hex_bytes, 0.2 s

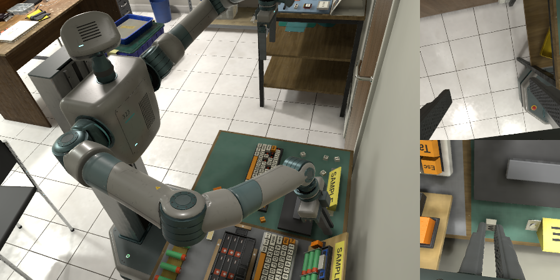R 241 943 522, 37 91 -15, 39 0 92, 15. L 144 704 1206, 0 100 0, -38 0 -93, 128. Base. Camera 972, -9 70 71, 99 13 0

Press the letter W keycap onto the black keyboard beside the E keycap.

86C8DE68F89A7FD961E8C800800800800800800000800800800
